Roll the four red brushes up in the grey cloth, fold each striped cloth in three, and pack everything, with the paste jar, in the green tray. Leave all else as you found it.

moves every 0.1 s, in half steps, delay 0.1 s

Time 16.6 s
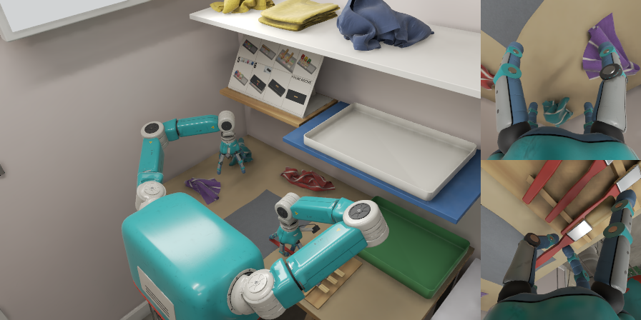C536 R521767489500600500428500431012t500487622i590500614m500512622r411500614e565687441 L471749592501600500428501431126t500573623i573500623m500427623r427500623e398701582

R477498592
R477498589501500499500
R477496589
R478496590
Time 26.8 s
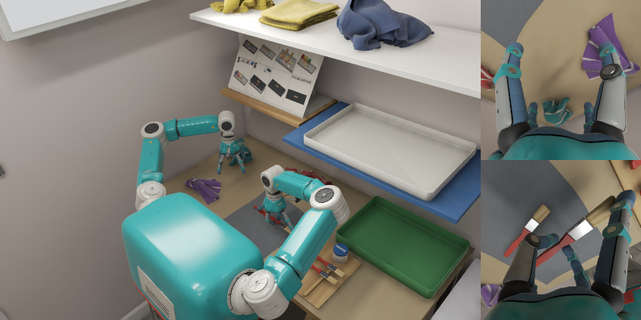C536 R510767527500600500428500431012t500487623i590500614m500512622r411500614e546697466 L471749592501600500428501431126t500573623i573500623m500427623r427500623e398701582

R465512576
R474532553
R484550527
R494548508
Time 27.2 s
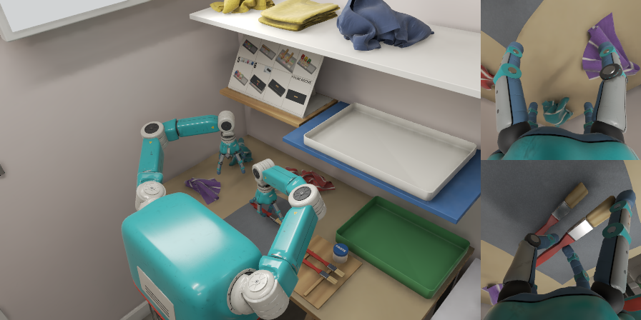C536 R505774539501600500428500431012t500487623i590500614m500512622r411500614e534705475 L471749592501600500428501431126t500573623i573500623m500427623r427500623e398701582

R499536501
R499516499
hold
hold
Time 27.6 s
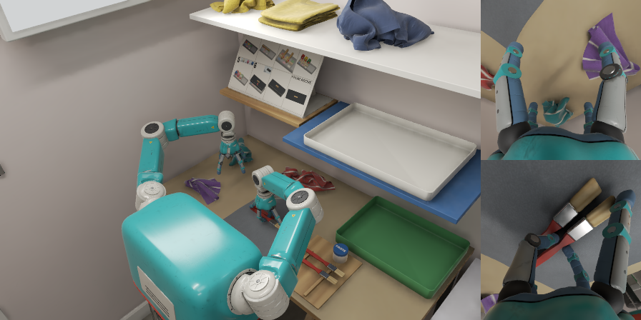C536 R504779539501600501428501431012t500487623i590500614m500512622r411500614e533708475 L471749592501600500428501431126t500573623i573500623m500427623r427500623e398701582

R500498500
hold
Rt500508496i498500501m500489495r502500501
Rt500499500i501500500m500499500r499500500
Rt500498500m500501500
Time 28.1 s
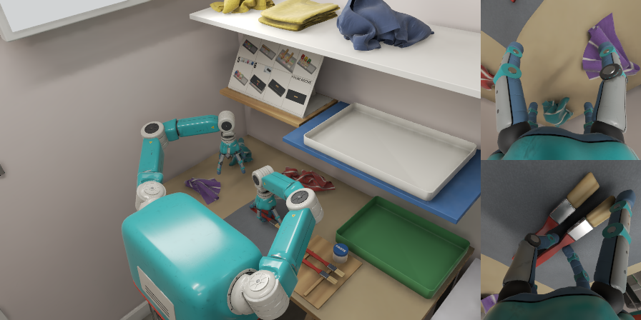C536 R504779540501600501428501431013t500486623i590500614m500513623r411500615e533708476 L471749592501600500428501431126t500573623i573500623m500427623r427500623e398701582

Rt500497499m500502499
Rt500497499i501500499m500503499
Rt500496500m500505500r498500499
Ri503500497r496500497
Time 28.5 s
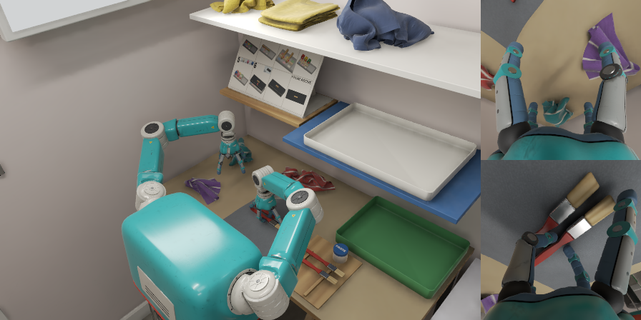C536 R504779540501600501428501431019t500483622i591500613m500515622r410500614e533708476 L471749592501600500428501431126t500573623i573500623m500427623r427500623e398701582

Ri504500497m500504501r495500496
Ri504500497r496500496
Rr497500497
Ri501500499m500501500
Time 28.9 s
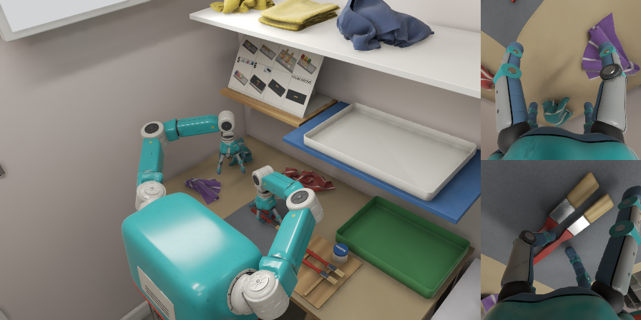C536 R504779540501600501428501431026t500480623i595500609m500520623r406500610e533708476 L471749592501600500428501431126t500573623i573500623m500427623r427500623e398701582

hold
Rr499500499
R499486499i502500498
R499466499
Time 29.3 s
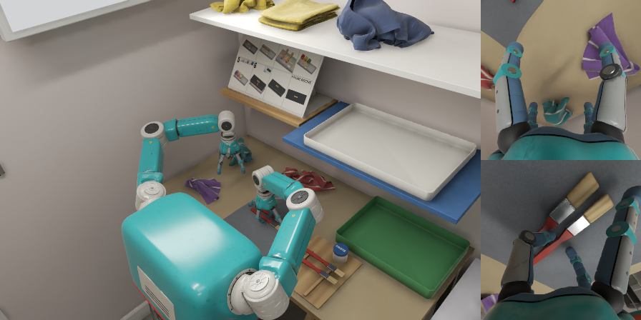C536 R504778539501600501428501431027t500480623i594500610m500520623r404500609e533707475 L471749592501600500428501431126t500573623i573500623m500427623r427500623e398701582

R506450489
R513446471
R525456451
R537478434
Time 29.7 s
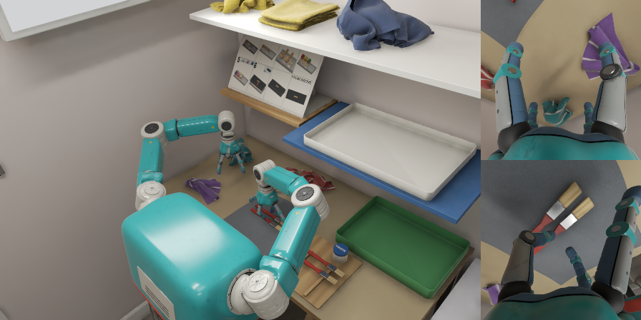C536 R508769534501600501428501431027t500480623i595500610m500520623r404500608e540700471 L471749592501600500428501431126t500573623i573500623m500427623r427500623e398701582

R542494426
R544498422
R544496422e556476440
R542498423
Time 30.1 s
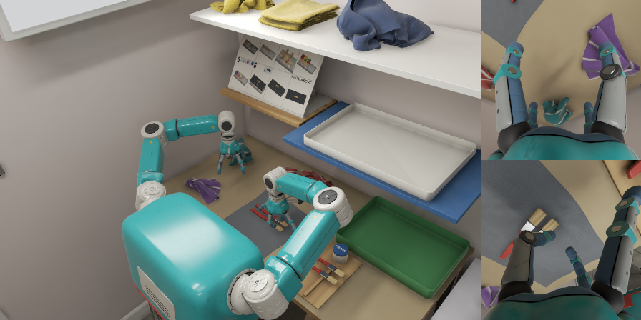C536 R518768517501600501428501431027t500480623i595500610m500520623r404500608e554695458 L471749592501600500428500431126t500573623i573500623m500427623r427500623e398702582

R542498423
R542498423
R542496423
R544496422
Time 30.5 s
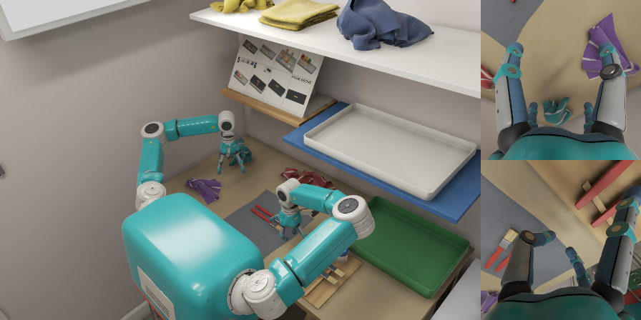C536 R527768501501600501428501431027t500480623i595500610m500520623r404500608e565692443 L471749592501600500428501431126t500573623i573500623m500427623r427500623e398702582

R544498422
R542498423
R542498423
R544500424e520494417
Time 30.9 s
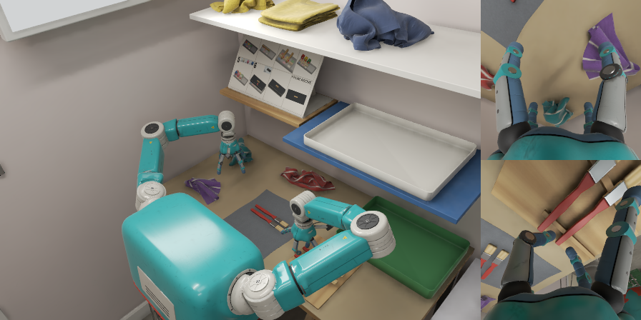C536 R537768484501600501428501431027t500480623i595500610m500520623r404500608e572691425 L471749592501600500428500431126t500573623i573500623m500427623r427500623e398702582

R537514437e515502432
R525536459e512516463
R515546478
R506538492
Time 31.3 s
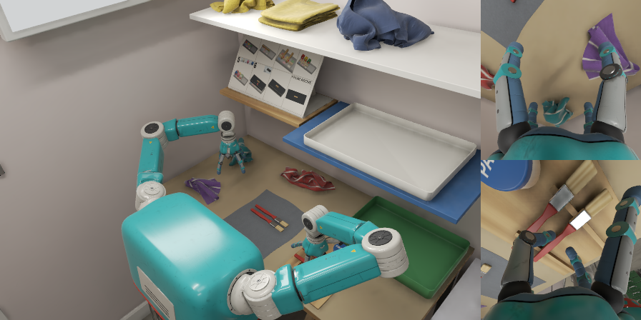C536 R544775474501600501428501431027t500480623i595500610m500520623r404500608e575693416 L471749592501600500428501431126t500573623i573500623m500427623r427500623e398701581

R500522497
hold
R500500500
hold
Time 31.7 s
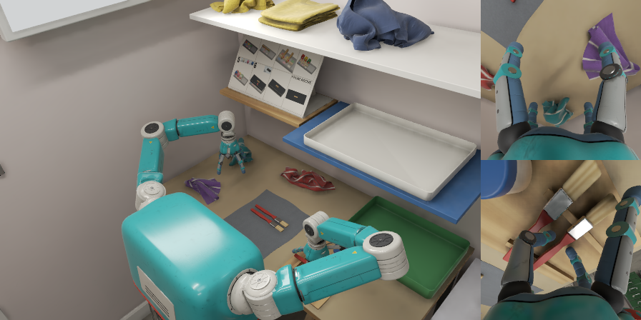C536 R544778474501600501428501431027t500480623i595500610m500520623r404500608e576695416 L471749592501600500428501431126t500573623i573500623m500427623r427500623e398701582

hold
Rt500505500i502500498m500495500
hold
Rt500505500m500495500
Rt500505500m500494500
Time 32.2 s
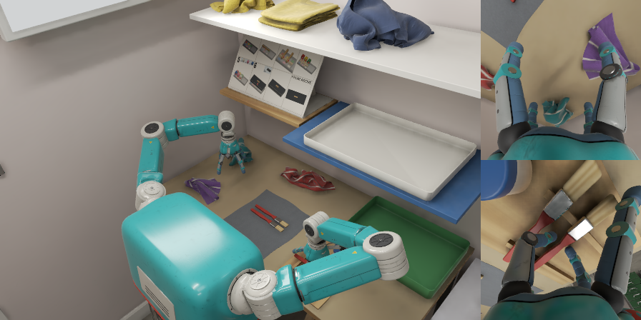C536 R544778474501600501428501431019t500484623i594500610m500517623r404500608e576695416 L471749592501600500428501431126t500573623i573500623m500427623r427500623e398701582

Rt500505500i502500498m500494500
Rt500501500m500498499
Rt500506496i501500499m500490494r502500502
Rt500512493i499500501m500482489r504500503
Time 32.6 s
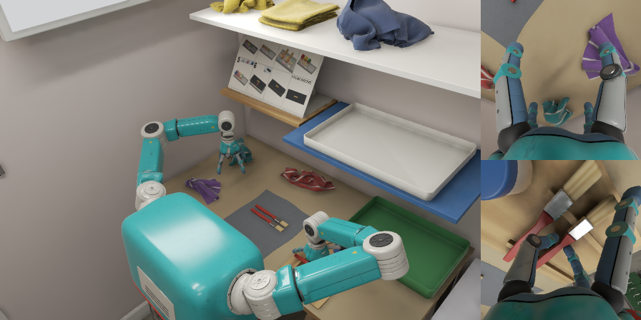C536 R544778474501600501428501431015t500486624i594500611m500515624r404500608e576695416 L471749592501600500428501431126t500573623i573500623m500427623r427500623e398701582

Rt500516490i496500503m500477485r505500504
Rt500515491i494500504m500479487r505500504
Ri494500504m500478487r505500504
Rr505500504
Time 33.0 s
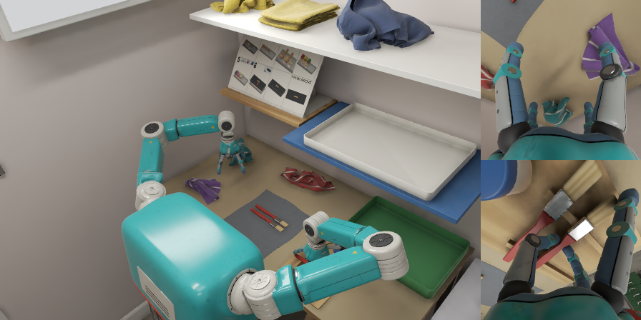C536 R544778474501600501428501431012t500488622i591500613m500513623r408500612e576695416 L471749592501600500428501431126t500573623i573500623m500427623r427500623e398701582

Ri494500504r505500504
hold
Rr506500504
R499486499
R499466499
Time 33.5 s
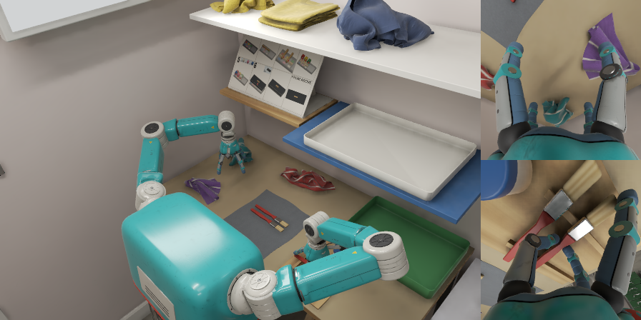C536 R544778474501600501428501431012t500488622i591500613m500513623r410500614e576695416 L471749592501600500428501431126t500573623i573500623m500427623r427500623e398701582

R493450510r506500504
R484444527
R475454549
R469478569
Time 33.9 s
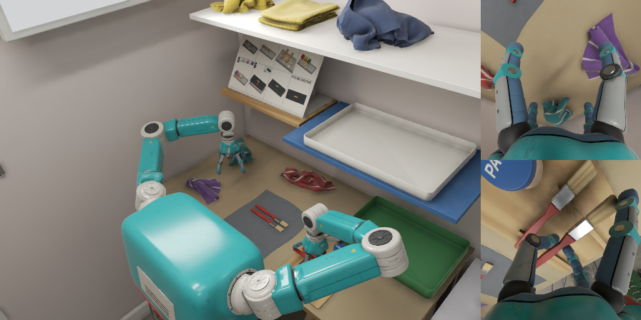C536 R542768478501600501428501431012t500487623i591500613m500513623r412500615e574690420 L471749592501600500428501431126t500573623i573500623m500427623r427500623e398701582

R463494580e476500587
R462498581e470500587
R459496581
R459496581
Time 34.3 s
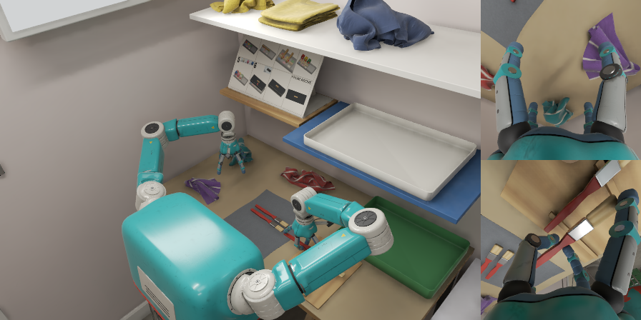C536 R534767496501600500428501431012t500487623i591500613m500513623r412500615e567690439 L471749592501600500428501431126t500573623i573500623m500427623r427500623e398701582

R462498581
R462498581
R460498583
R460496583
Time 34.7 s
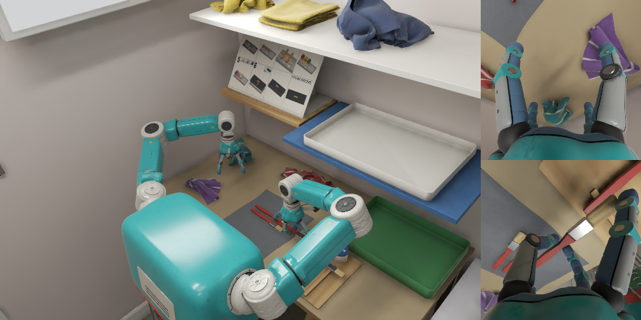C536 R525767514501600500428500431012t500487623i591500613m500513623r412500615e557694455 L471749592501600500428501431126t500573623i573500623m500427623r427500623e398701582

R460496583
R462498581
R462500581
R460502580
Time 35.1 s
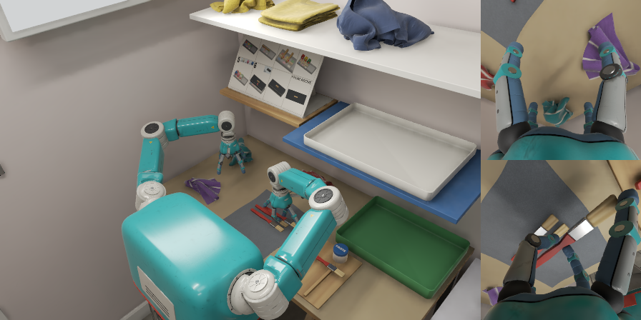C536 R516767532500600500428500431012t500487623i591500613m500513623r412500615e543699469 L471749592501600500428501431126t500573623i573500623m500427623r427500623e398701582

R466516566
R477538542
R488548520
R494540506
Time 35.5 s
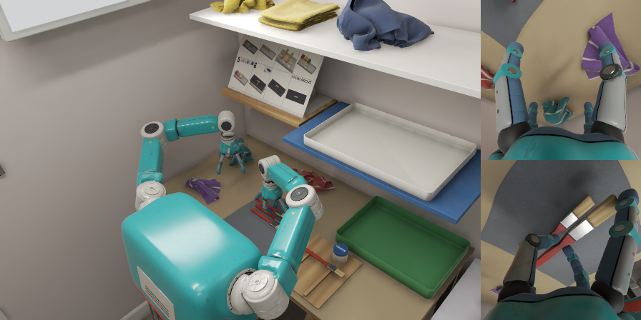C536 R510773544501600500428500431012t500487623i591500613m500513623r412500615e531707476 L471749592501600500428501431126t500573623i573500623m500427623r427500623e398701582

R497524500
hold
hold
hold
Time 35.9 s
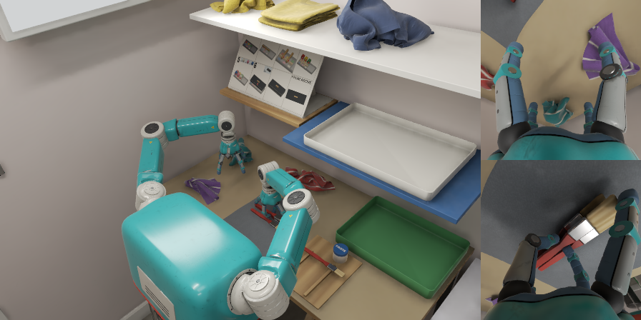C536 R510778544501600500428501431012t500487623i591500613m500513623r412500615e531709477 L471749592501600500428501431126t500573623i573500623m500427623r427500623e398701582

hold
R500500500
R501504501
hold
hold
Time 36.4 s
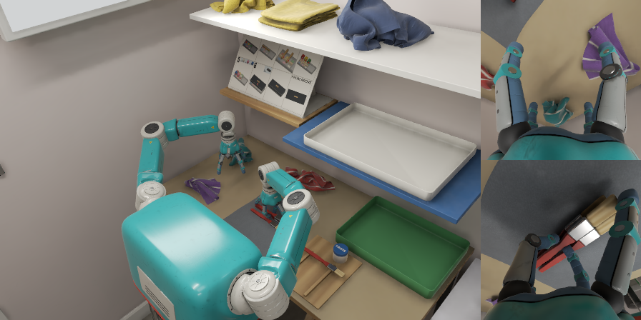C536 R510779545501600501428501431012t500487623i591500613m500513623r412500615e531710477 L471749592501600500428501431126t500573623i573500623m500427623r427500623e398701582

hold
Rt500508496i497500502m500488494r503500502
Rt500499500i500500501m500499500r500500501
Rt500498500m500501500
Rt500498500i499500500m500503500
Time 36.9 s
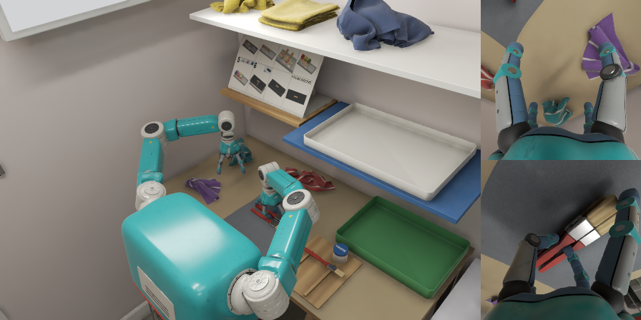C536 R510779545501600501428501431016t500485623i592500612m500514624r412500615e531710477 L471749592501600500428501431126t500573623i573500623m500427623r427500623e398701582

Rt500497499i500500499m500504499
Rt500496500i501500499m500505500r498500498
Ri504500497m500504500r495500496
Ri504500497r493500495
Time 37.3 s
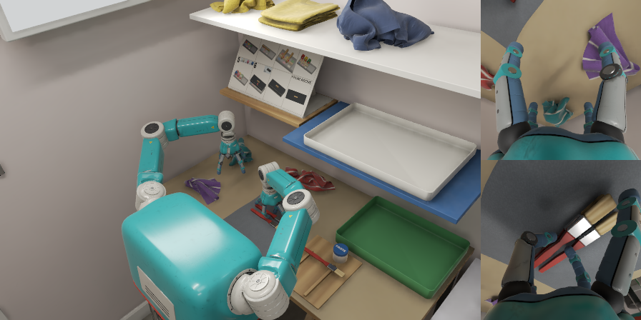C536 R510779545501600501428501431024t500482623i593500611m500519623r411500614e531710477 L471749592501600500428501431126t500573623i573500623m500427623r427500623e398701582

Ri503500498r494500495
Rt500499500i502500498r496500497
Ri501500499r497500497
hold
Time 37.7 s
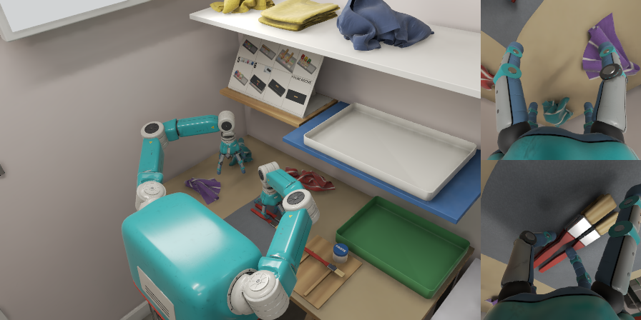C536 R510779545501600501428501431026t500480623i595500610m500520623r406500611e531710477 L471749592501600500428501431126t500573623i573500623m500427623r427500623e398701582

hold
R499478499i502500498
R500456497i502500498r497500497
R506442486i502500498
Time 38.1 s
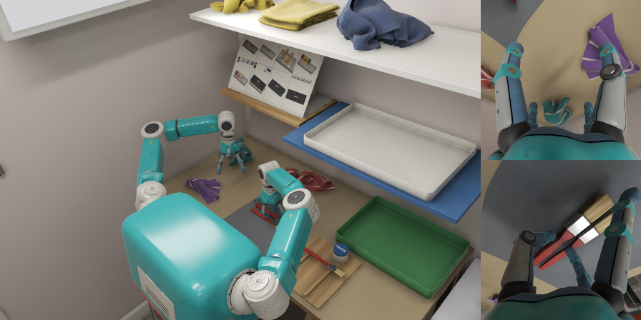C536 R510774545501600501428501431026t500480623i592500612m500520623r406500611e531707476 L471749592501600500428501431126t500573623i573500623m500427623r427500623e398701582

R516440471i502500498
R528462451i502500498
R539486434i502500498
R544496427e576486443
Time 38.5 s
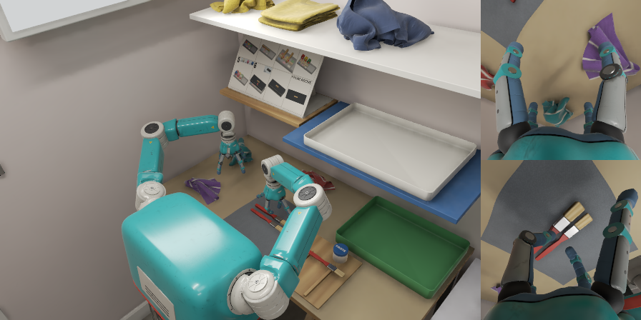C536 R516767535501600501428501431026t500480623i591500613m500520623r406500610e543699469 L471749592501600500428501431126t500573623i573500623m500427623r427500623e398701582

R544498424
R542498426i504500497
R544498427
R544496427
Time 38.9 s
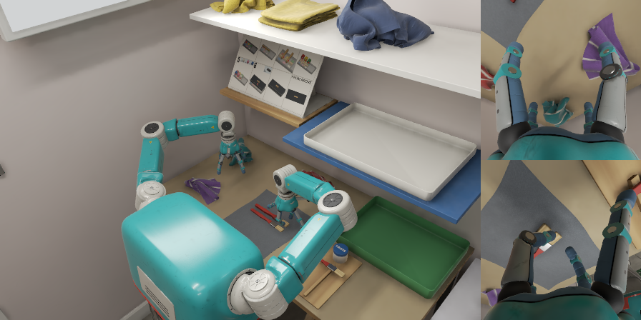C536 R526767519501600501428501431026t500480623i592500612m500520623r406500610e557696456 L471749592501600500428500431126t500573623i573500623m500427623r427500623e398701581

R544498424i503500497
R544498424i503500497
R544496427i503500497
R544496427
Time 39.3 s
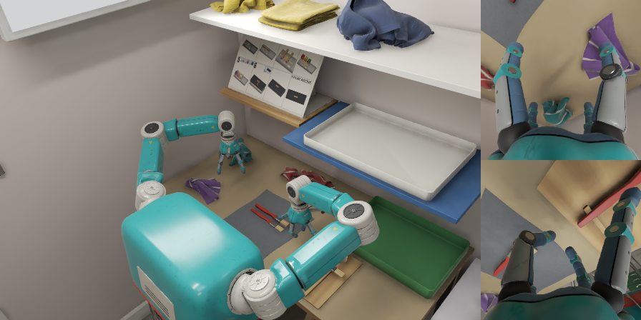C536 R536767503501600501428501431026t500480623i593500611m500520623r406500610e568694440 L471749592501600500428500431126t500573623i573500623m500427623r427500623e398701581

R544498427
R542504429
R539512434
R531530454e514508456
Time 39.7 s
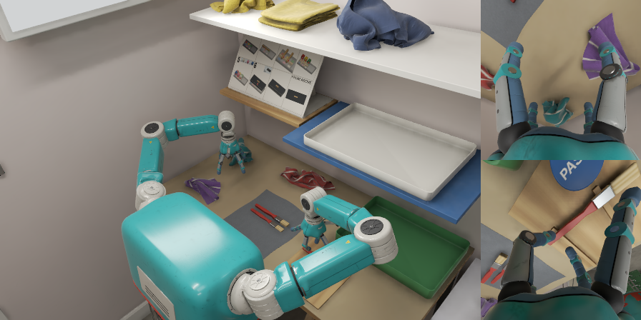C536 R546768488501600501428501431026t500480623i593500611m500520623r406500610e574694424 L471749592501600500428501431126t500573623i573500623m500427623r427500623e398701581

R519546473
R507544490
R501530496
R499514499
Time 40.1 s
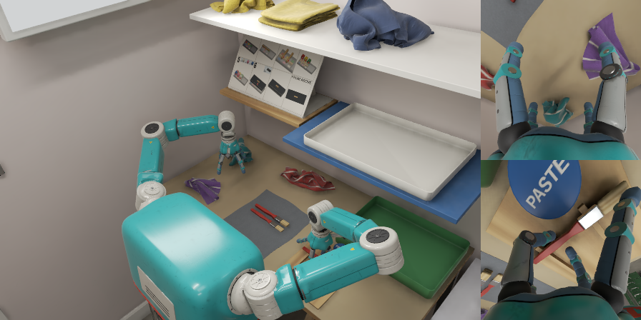C536 R549778484501600501428501431026t500480623i593500611m500520623r406500610e575698422 L471749592501600500428501431126t500573623i573500623m500427623r427500623e398702582

hold
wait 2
Rt500504500m500495500r498500498
hold
Rt500505500m500494500
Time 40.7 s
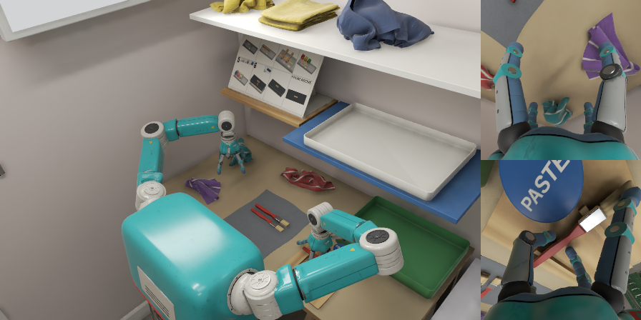C536 R549778485501600501428501431022t500482623i593500611m500518623r406500611e575699422 L471749592501600500428501431126t500573623i573500623m500427623r427500623e398701582

Rt500505500m500494500
Rt500504500m500494500
Rm500496499
Rt500506497i502500498m500489494r498500498
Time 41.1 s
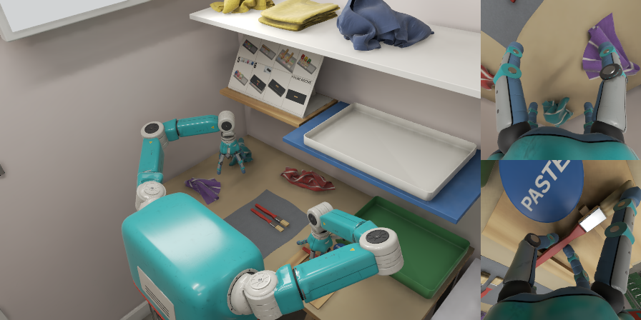C536 R549778485501600501428501431014t500486624i593500611m500513624r407500611e575698423 L471749592501600500428501431126t500573623i573500623m500427623r427500623e398701582

Rt500513492i499500500m500480487r501500500
Rt500518488i497500503m500475482r503500503
Rt500517489i496500503m500476483r504500503
Rt500517490i496500503m500476484r504500503
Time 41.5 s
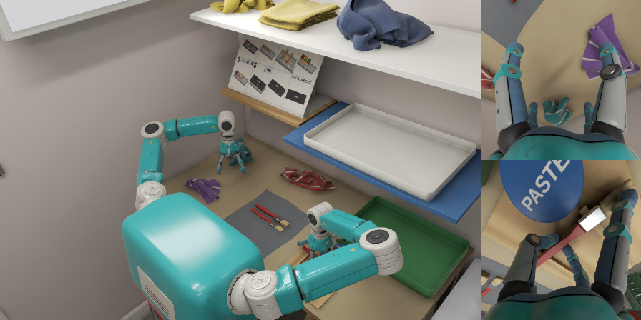C536 R549778485501600501428501431011t500488622i590500614m500511623r410500614e575698423 L471749592501600500428501431126t500573623i573500623m500427623r427500623e398702582

Ri496500503r504500503
Ri495500503r505500503
Ri496500503r503500502
hold
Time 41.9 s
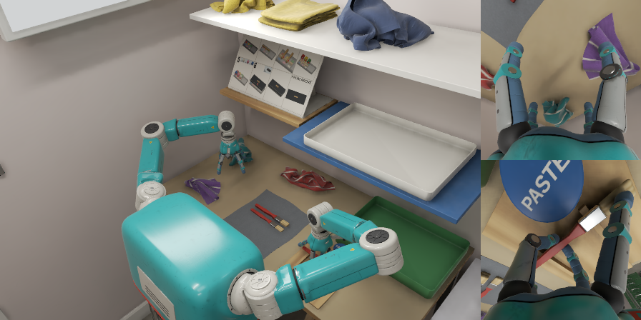C536 R549778485501600500428501431010t500488622i588500616m500511623r415500618e575698423 L471749592501600500428501431126t500573623i573500623m500427623r427500623e398701582

Ri495500503r503500502e503510497
Ri497500502r503500501e507530493
Re510540490
Ri496500502r502500501e509544489 Le500502500
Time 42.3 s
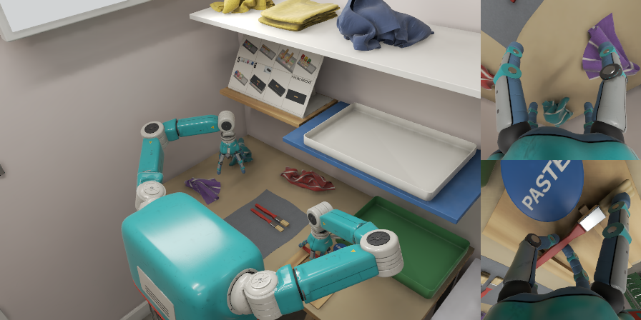C536 R549778485501600500428501431010t500488622i587500616m500511623r418500619e576703421 L471749592501600500428501431126t500573623i573500623m500427623r427500623e398701582

Ri496500502r505500502e509544486
R499482499
R497462500i494500503
R491442511i494500503r506500503
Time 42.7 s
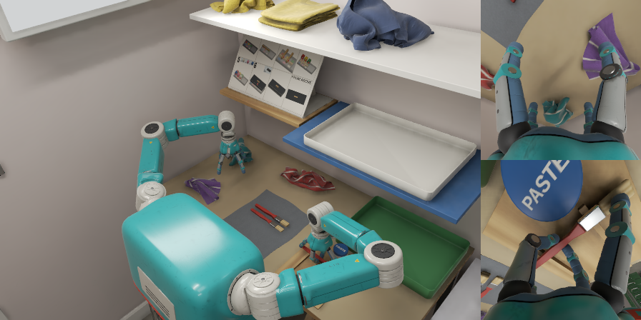C536 R549776484501600500428501431011t500487623i585500617m500511623r419500619e577707420 L471749592501600500428501431126t500573623i573500623m500427623r427500623e398702581

R481436521i494500503r505500502
R467454540t500517489i494500503
R452480560
R445496570t500514492i495500503m500481488r503500502
